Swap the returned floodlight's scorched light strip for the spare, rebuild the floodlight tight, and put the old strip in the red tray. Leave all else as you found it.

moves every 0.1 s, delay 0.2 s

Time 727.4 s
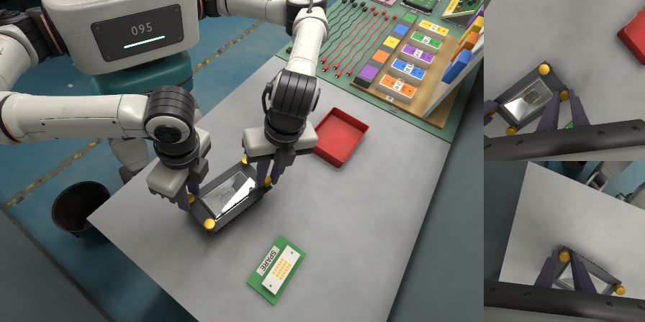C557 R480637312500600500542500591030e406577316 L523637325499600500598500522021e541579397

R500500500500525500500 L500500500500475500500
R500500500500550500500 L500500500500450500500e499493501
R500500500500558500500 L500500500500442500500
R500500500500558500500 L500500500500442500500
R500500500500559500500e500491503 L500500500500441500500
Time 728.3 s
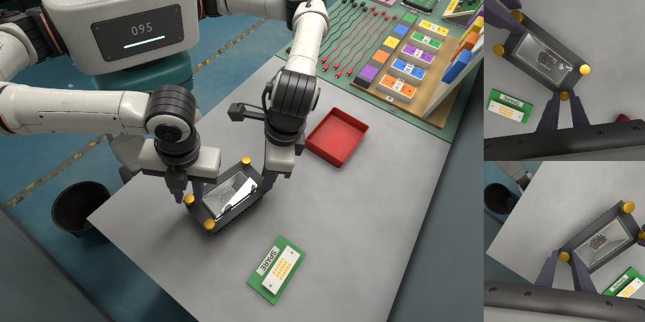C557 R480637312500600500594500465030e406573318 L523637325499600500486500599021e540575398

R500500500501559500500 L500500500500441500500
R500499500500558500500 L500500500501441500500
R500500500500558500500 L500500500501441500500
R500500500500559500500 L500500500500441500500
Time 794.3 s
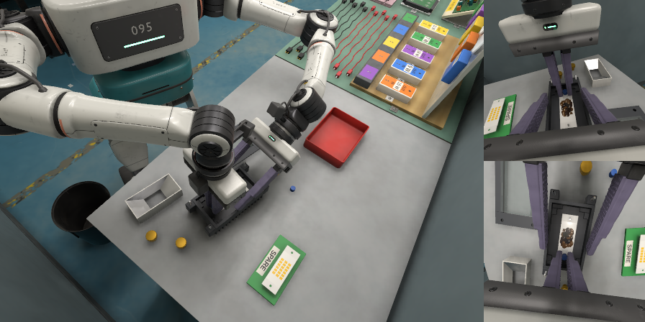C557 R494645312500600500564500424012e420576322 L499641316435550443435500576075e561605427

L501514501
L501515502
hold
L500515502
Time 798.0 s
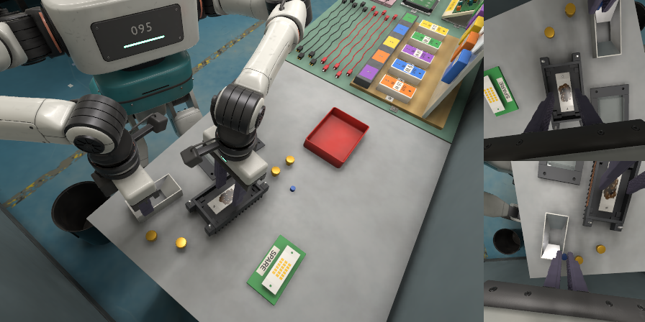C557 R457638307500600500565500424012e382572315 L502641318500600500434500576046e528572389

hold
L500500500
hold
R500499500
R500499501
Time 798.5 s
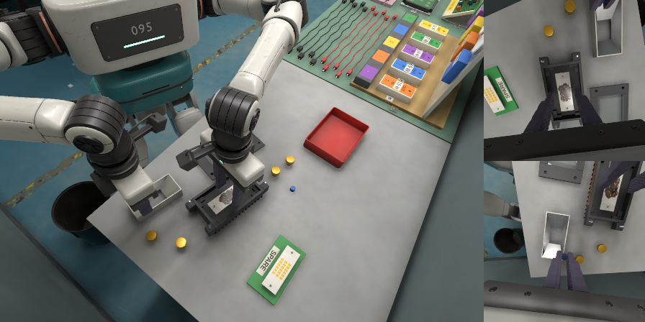C557 R457639307500600500565500424012e382572315 L502641318500600500435500576046e527572389

hold
hold
hold
L500507501
L500513501
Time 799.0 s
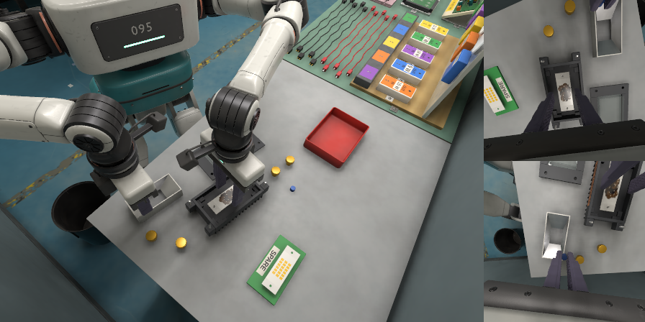C557 R457638308500600500565500424012e382571315 L502641318500600500435500576046e527572389

L500513501
L500508501
L500504500
L500502500
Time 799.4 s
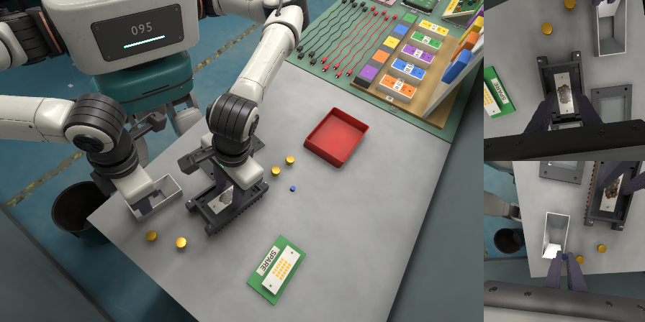C557 R457638308500600500565500424012e382571315 L502646319500600500435500576046e528574389

hold
L500500500500500500483
hold
hold
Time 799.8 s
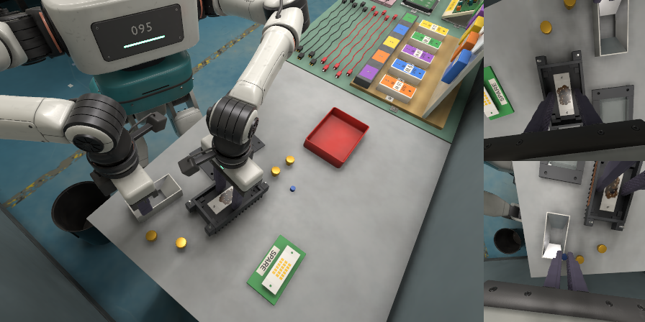C557 R457638308500600500565500424012e382571315 L502647319500600500435500576046e529574389

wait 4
L500500500500500500494
hold
hold
L500494500
L500486500
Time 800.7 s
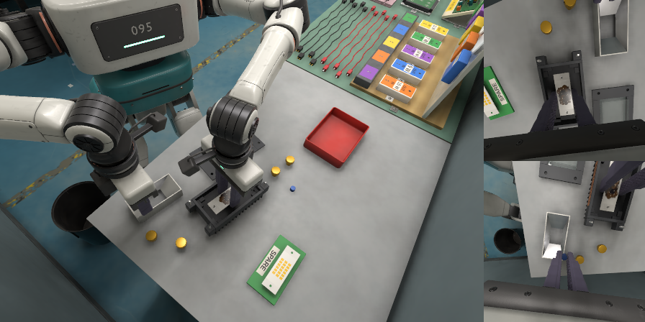C557 R457638308500600500565500424012e382572315 L502647319500600500435500576033e529574389

L501476502
L504470506e500483507
L510476515
L517487526
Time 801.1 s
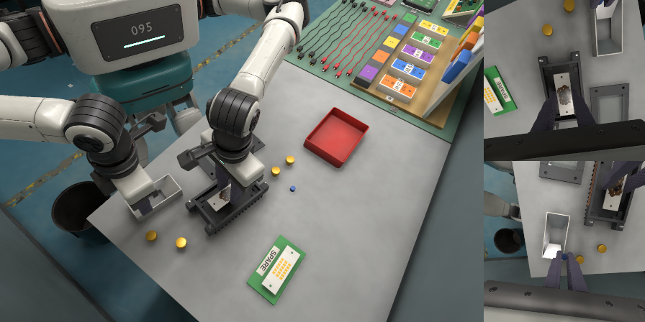C557 R457638308500600500565500424012e382572315 L502639319500600500435500576033e528569391

L525499536
R500500500 L530507542
L532510545
L532511546e535501543
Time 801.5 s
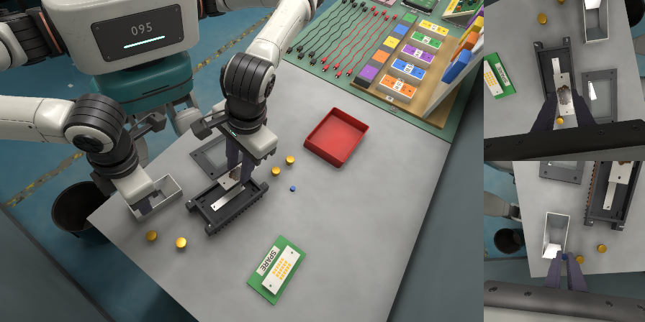C557 R457638308500600500565500424012e382572315 L510635332500600499435501576033e542566404

L532511546e531503544
L531511546e528506545
L531511546e525509547
L530512544e521512547
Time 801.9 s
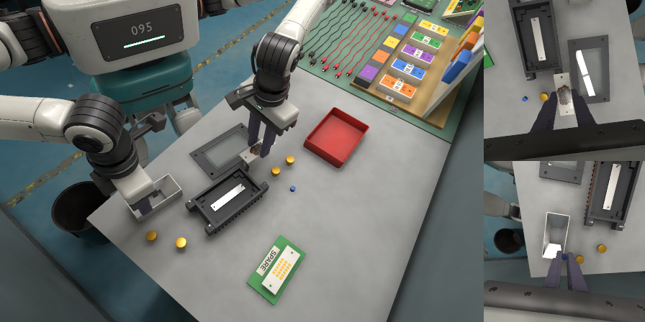C557 R457638308500600500565500424012e382571315 L523640353500600499435501576033e555568425

L526516538e516514540
L521519529
L512521517
L505521507
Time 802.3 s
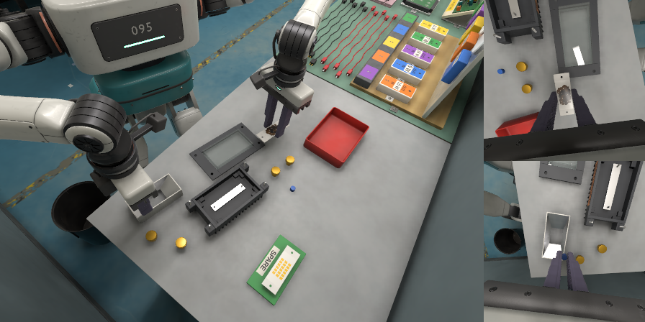C557 R457638308500600500565500424012e382571315 L534646372500600499435500576033e562574444

L502515502
L501507501500500500513
L500502500
hold
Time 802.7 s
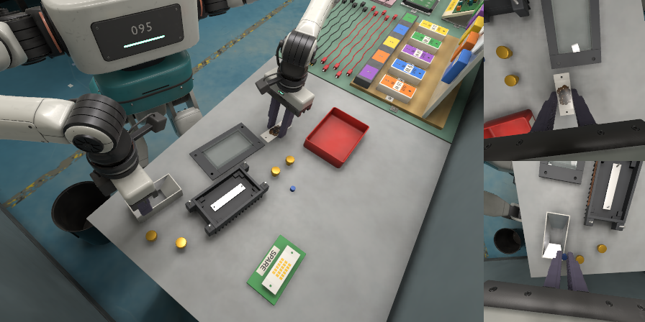C557 R457638308500600500565500424012e382571315 L536653375500600500435500576033e563577445

hold
hold
hold
hold
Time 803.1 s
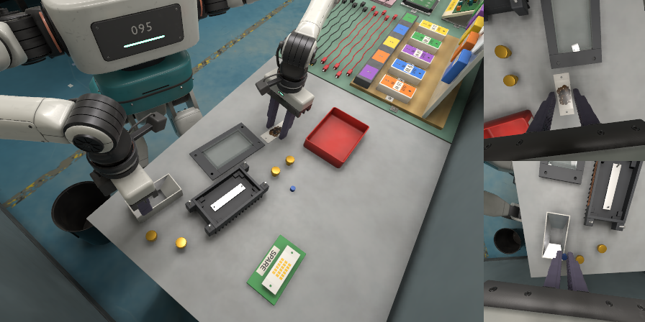C557 R457638308500600500565500424012e382571315 L536653376500600500435500576046e563577445

hold
L500495500
L500487499
L500476499
L499468496499499501540
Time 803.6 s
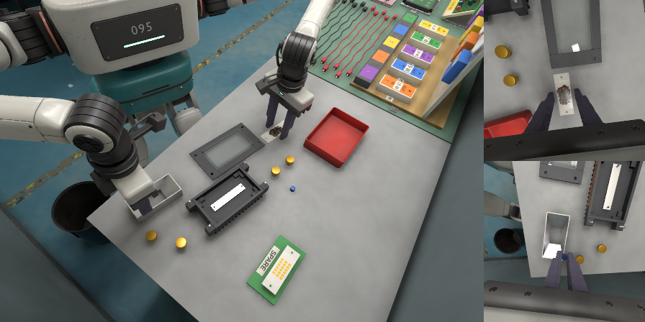C557 R457638308500600500565500424012e382571315 L536652375500600500435500576046e562576445

L498470487498493502540
L495477475497487504540e494487488
L492487460494480506540
L492495449491474507540
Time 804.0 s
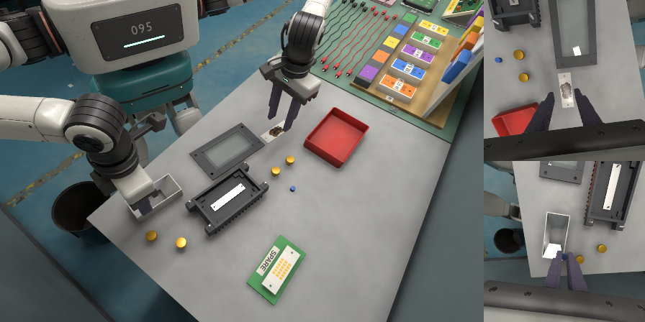C557 R457638308500600500565500424012e382571315 L536640371498600497429500571046e561571443

L491499444490471507540
L491500442489471506527
L492500441488471504500e489495475
L494500441487470503500e486492474
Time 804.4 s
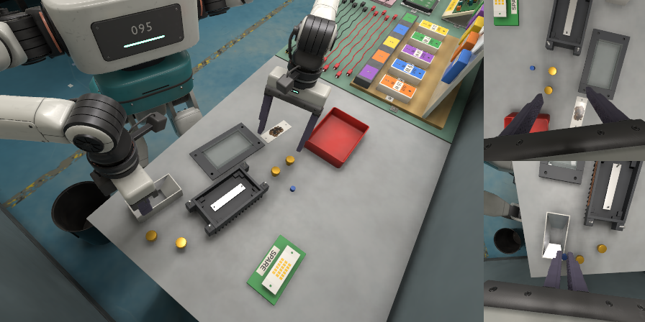C557 R457638308500600500565500424012e382571315 L533637349492598482408500538114e558570431

L494499441486470502500
L495499442486470500500
L496499442486470498500
L496499442486471497500
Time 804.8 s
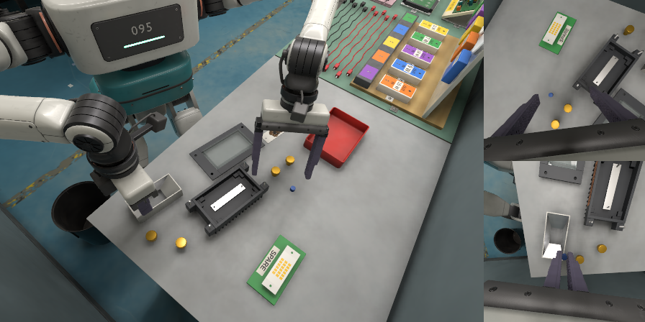C557 R457638308500600500565500424012e382571315 L532637323502593463400500494114e551567417

L497499443487471496500
L498500445488470495500
L498501448489472493500
L498502452490474492500
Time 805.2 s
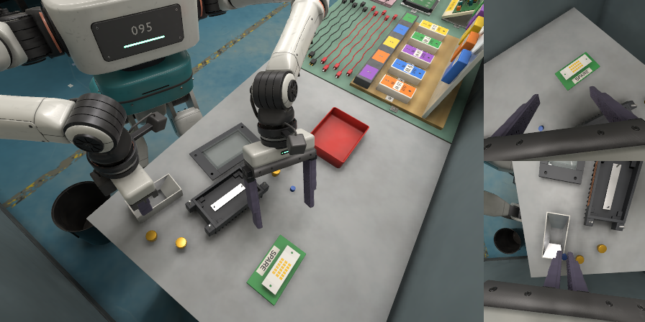C557 R457638308500600500565500424012e382571315 L532636298526584453413500451114e534566397

L499507463492480493500
L498513474494486495500
L500515486496492497500
L500514495e495515495
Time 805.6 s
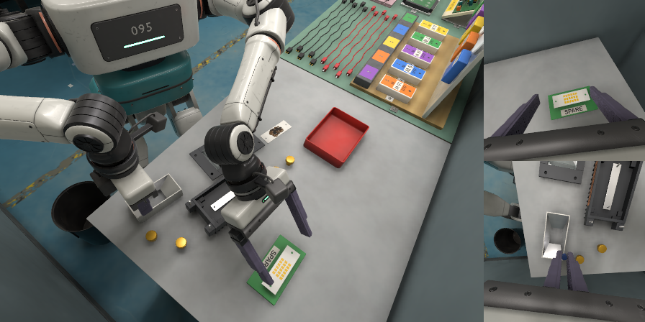C557 R457638308500600500565500424012e382572315 L532638280550575458435500424114e512578380

L501508500
hold
hold
hold
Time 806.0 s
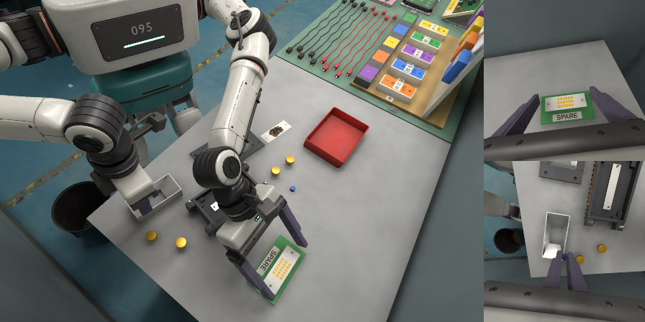C557 R457638308500600500565500424012e382572315 L532643277553573458439500421114e511581378

L501503500
L501506500500500499500
L500509501
L499510501
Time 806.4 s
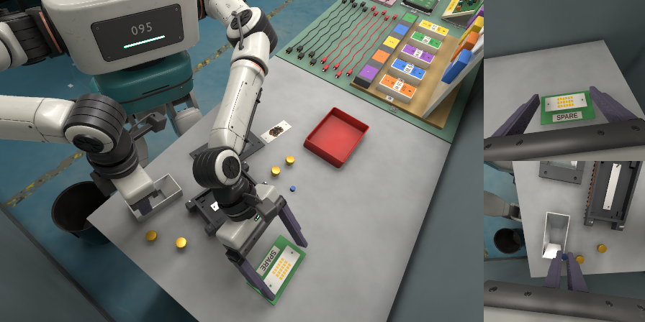C557 R457638308500600500565500424012e382572315 L532644277554573458439500421114e511582378

L500508500
L501506500
L500503500
hold
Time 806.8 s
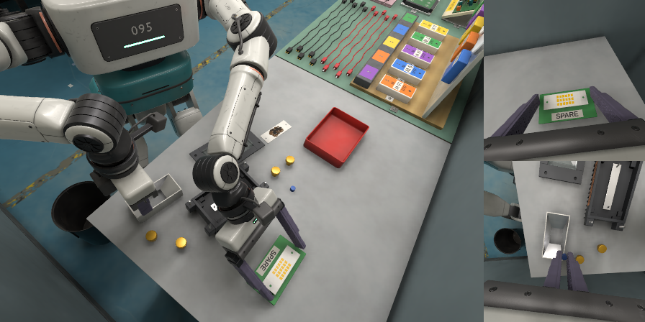C557 R457638308500600500565500424012e382572315 L532647278554573458439500421114e511583378

L500500500500500500480
hold
hold
hold
hold
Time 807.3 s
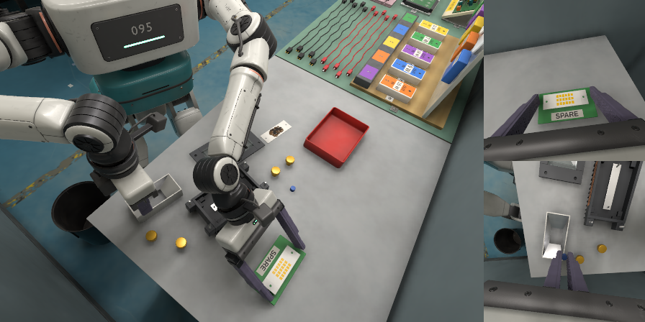C557 R457638308500600500565500424012e382572315 L532648278554573458439500421111e511584378

hold
hold
L500500500500500500493
L500500500500500500504
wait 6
L500494500
L501488502
L507484510
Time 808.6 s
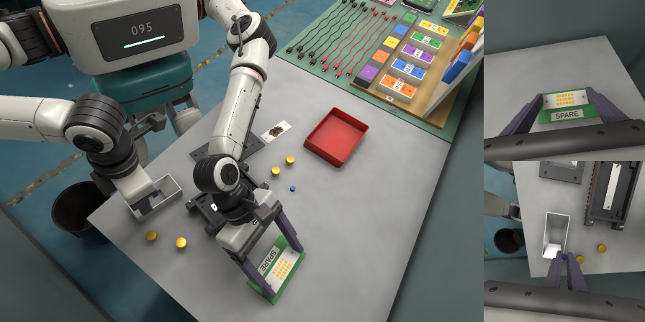C557 R457638308500600500565500424012e382572315 L532648278554573458439500421099e511583378

L513485519
L521493530
L527502540
L531506545
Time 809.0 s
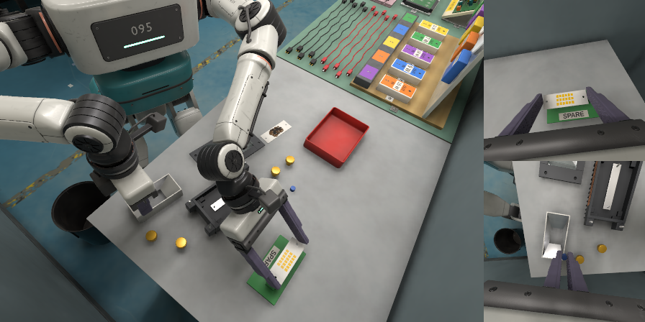C557 R457638308500600500565500424012e382572315 L536641284554572458438500421099e521574384

L532508546
L532509547
L532509547e540499537
L531509545e539505539
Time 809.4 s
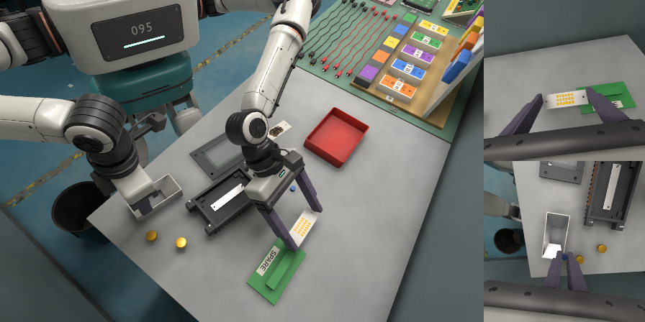C557 R457638308500600500565500424012e382572315 L548644304554573457438500421099e539567400

L529510542e536512539
L522510533e526512531
L515511522
L508508511
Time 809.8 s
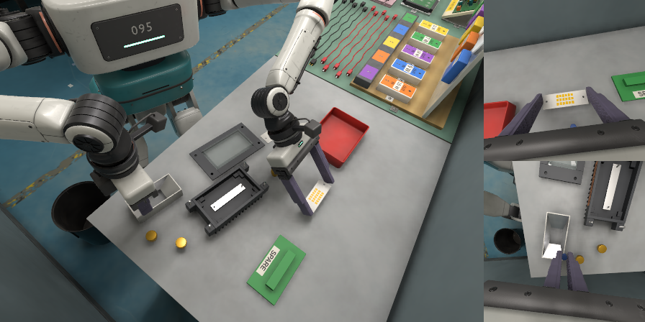C557 R457638308500600500565500424012e382572315 L560648324554573457438500421099e553571417

L503505503500500500515
L501502500
L500501500
hold
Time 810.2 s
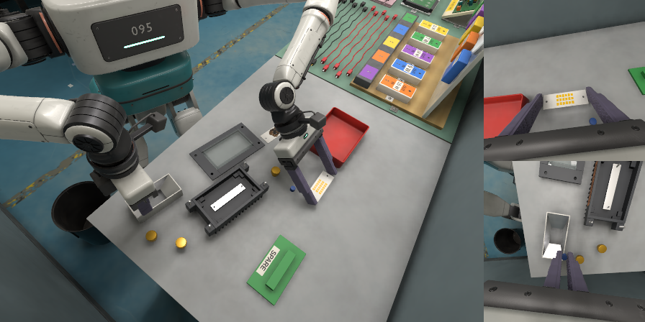C557 R457638308500600500565500424012e382572315 L562651328554573457438500421099e555572420

hold
hold
hold
hold
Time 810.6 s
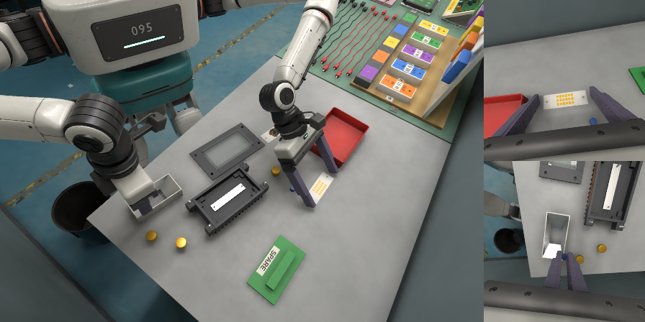C557 R457638308500600500565500424012e382572315 L562651328554573458438500421114e555572420

L500496500501502501500
L499492499502505502460
L498491498505513504460
L497493498508521506460
L497495499511527507500
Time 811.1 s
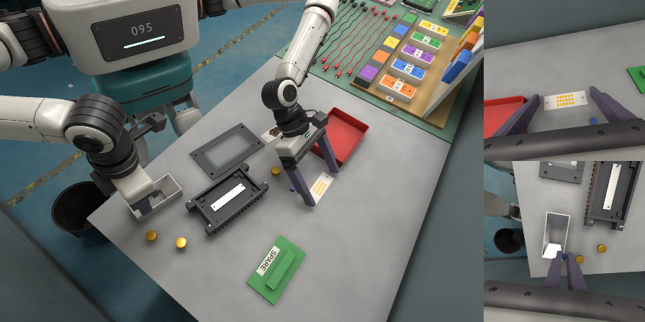C557 R457638308500600500565500424012e382572315 L562649328550575456434500425114e556571424

L496499499513530507460
L496501499514532506466
L496502500515533505500
L497502502516534503500e499516484
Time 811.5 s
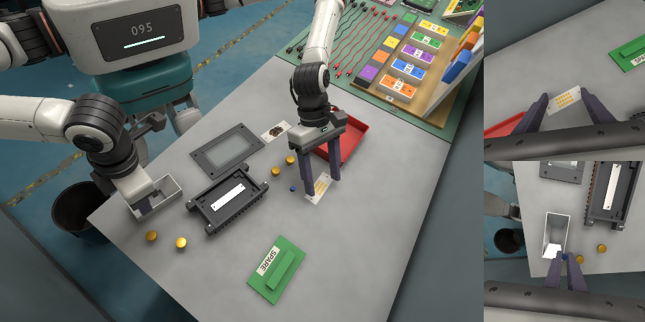C557 R457638308500600500565500424012e382572315 L561647327522587455409501458073e559573430

L498502503518537500500
L499502504519541497500
L500501503518540495500
L503501503516537493500
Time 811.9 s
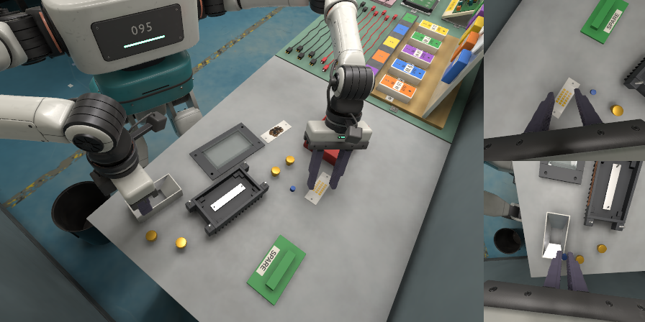C557 R457638308500600500565500424012e382571315 L560648328498597475401501511046e556579418

L504500503512529493500
L503499502507519494500
L502500501504510496500
hold
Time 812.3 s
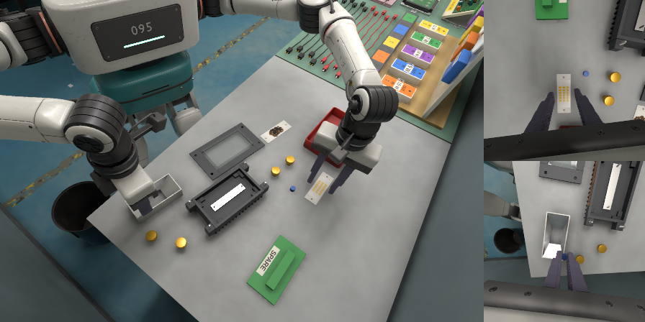C557 R457638308500600500565500424012e382571315 L560648330498600498418500557046e548580405

hold
L501500500
hold
L501505500
L501511500499500500500
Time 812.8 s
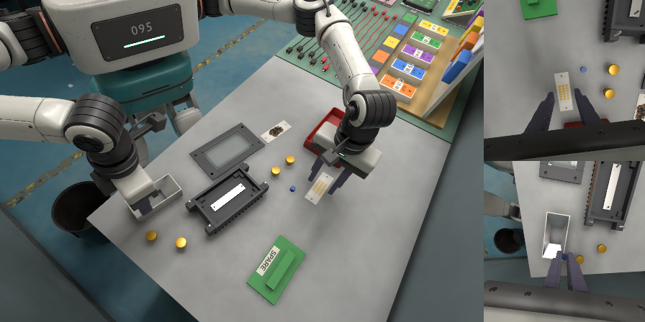C557 R457638308500600500565500424012e382572315 L561648330500600500422500562046e547580403

L501512500
L501509500
L500505500
hold
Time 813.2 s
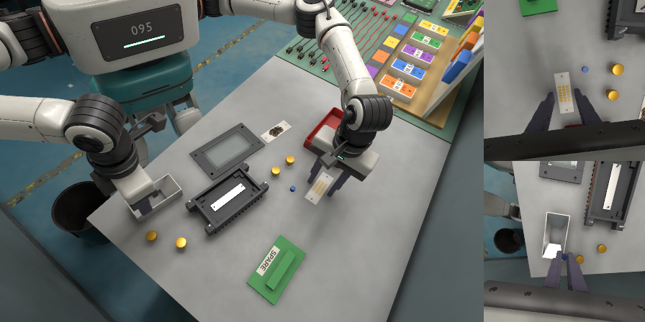C557 R457638308500600500565500424012e382572315 L561652330500600500422501562046e548582404

hold
L500500500500500500483
hold
hold
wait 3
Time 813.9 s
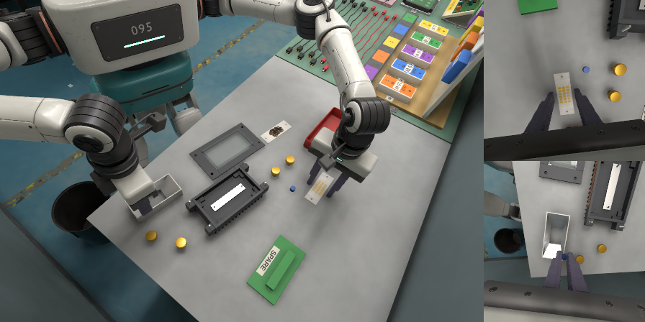C557 R457638308500600500565500424012e382572315 L561653330500600500422501562033e548582404

hold
L500500500500500500495
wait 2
L500493500
L499485500
L496474500500501500500
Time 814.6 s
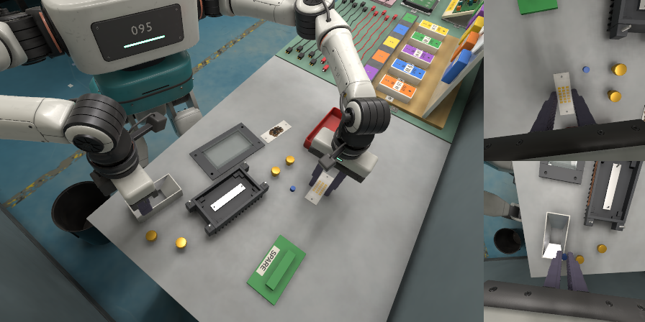C557 R457638308500600500565500424012e382572315 L561652330500600500422501562033e548582404

L492468499
L479472497501502500500
L464482495501503500500
L451491494500504500500
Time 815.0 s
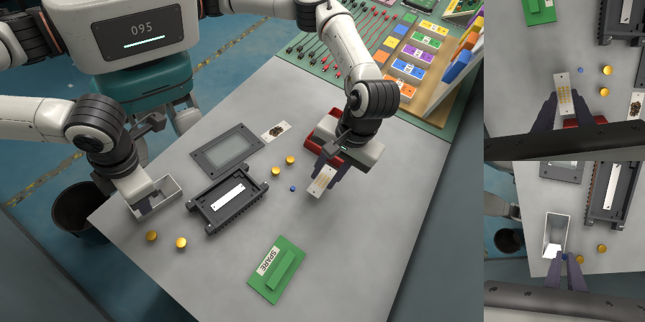C557 R457638308500600500565500424012e382571315 L556640329500600500423500563033e546576403

L444497493500505500500e488491493
L441499492500506501500e484491489
L441499492500506501500
L441499493500505501500
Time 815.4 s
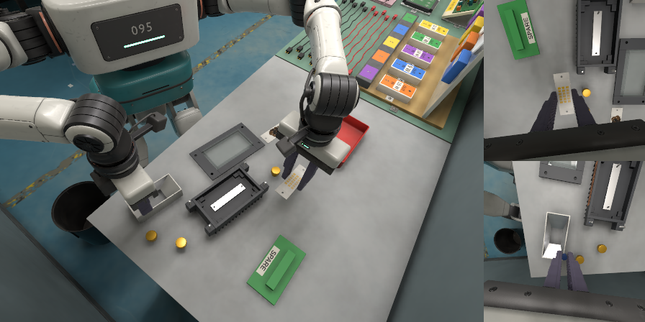C557 R457638308500600500565500424012e382571315 L533638324501600500428501569033e540572399

L443500493500505500500
L450504493500505500500
L459508495
L475510497500502501500
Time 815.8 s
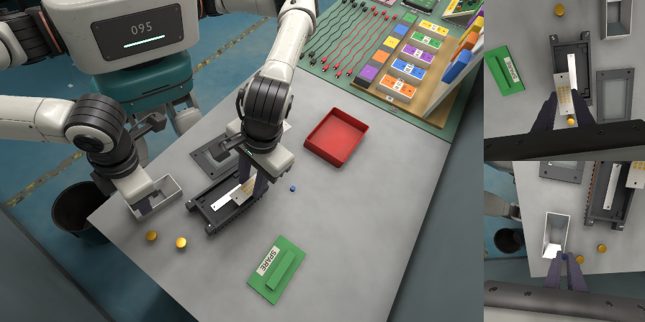C557 R457638308500600500565500424012e382571315 L509638320501600500433501575033e531571391

L489509499
L497506499
hold
hold
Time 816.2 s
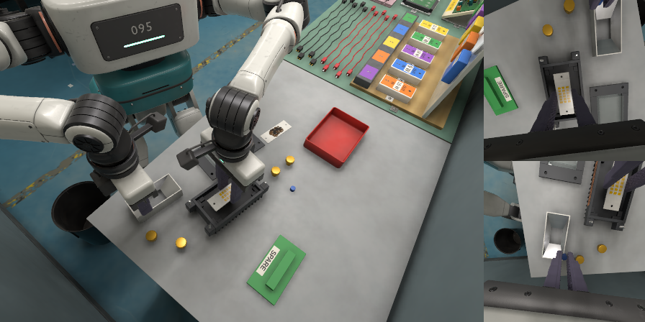C557 R457638308500600500565500424012e382571315 L502642319500600500435500576033e528573389

hold
L501502500
L501505501
L501509501
L500510500
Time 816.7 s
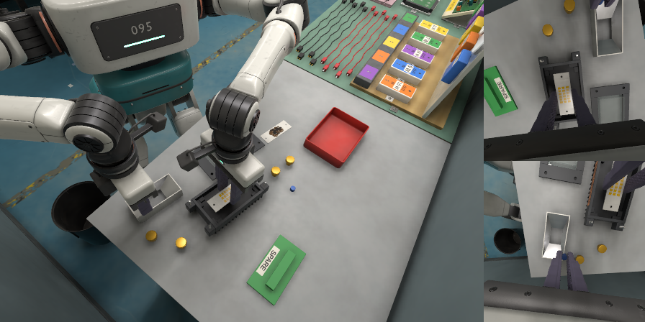C557 R457638308500600500565500424012e382571315 L502643319500600500435500576033e528573389

L500508500
L500505500
hold
hold
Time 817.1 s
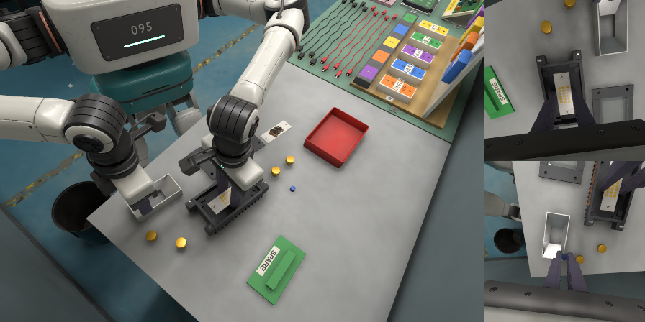C557 R457638308500600500565500424012e382571315 L502646319500600500435500576033e529575389

L500501500500500500513
hold
hold
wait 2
L500500500
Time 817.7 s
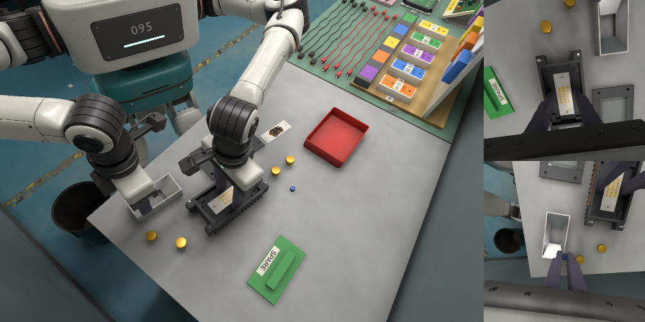C557 R457638308500600500565500424012e382571315 L502647319500600500435500576046e529575389

L500496500
L500490500
L502481500
L505474501
R504500500 L516476503500500500479
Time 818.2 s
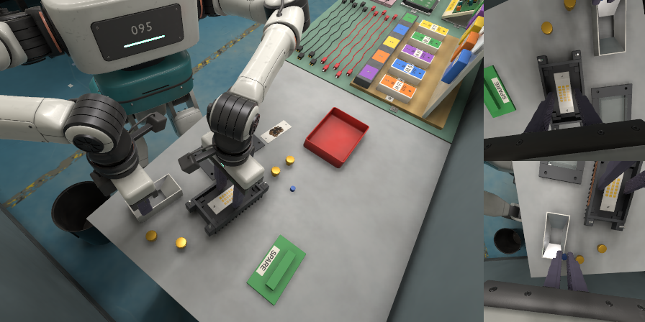C557 R457638308500600500565500424012e382571315 L502642319500600500435500576046e529573389

R512500501 L531486506
R526499502 L544497507e521498516
R540499502 L552505509500501500500e524501518
R550499503 L555509509
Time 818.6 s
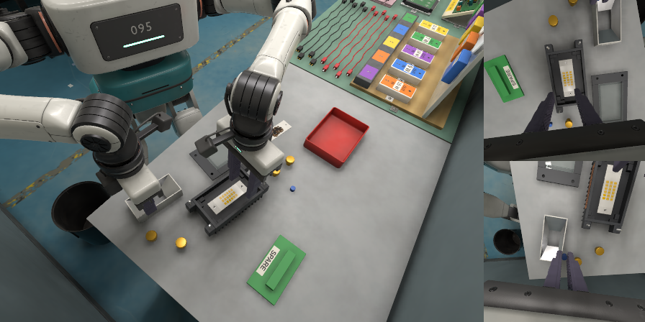C557 R463638308500600500565500424012e388571315 L515636322500600500435500576031e534570394

R555498503 L554511509
R551501503 L547514508
R544506502 L535519506
R531509501 L521520503
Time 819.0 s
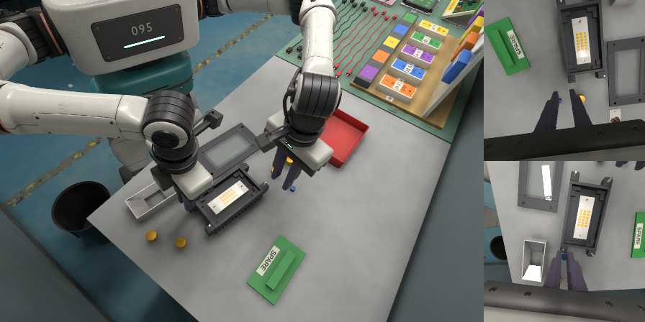C557 R485638311499600501565501424012e411572319 L537640327500600500435500576025e544574402

R516509500 L509517501
R505507500 L502511501
R501504500 L500504500
hold
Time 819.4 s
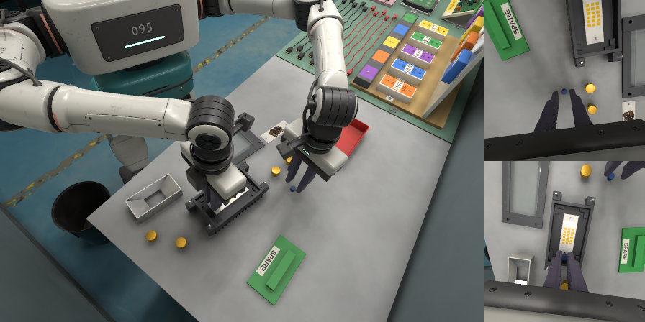C557 R494642312500600500565500424012e419575322 L543648328500600500436500576025e546577403

hold
hold
R500501500 L499506500
R501504500 L499512499
R501507500 L500512499
